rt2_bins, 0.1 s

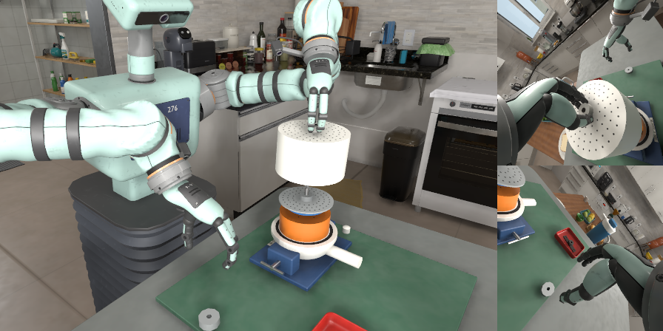R 508 -228 153, 0 0 -100, 99 14 0, 64, tips 13 1 105, 20 78 106, 5 78 105. L 528 27 300, 1 1 -100, -65 76 0, 19, tips 13 -23 104, 20 -54 106, 5 -54 105. Base. Camera 848 -534 491, -59 70 -40, 76 65 0

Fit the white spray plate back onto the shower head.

0 128 127 112 128 128 128 53 128 128 128 128 128 128 128 128 128 127 128 116 128 128 128 243 128 128 128 128 128 128 128 128 128 128 128 128
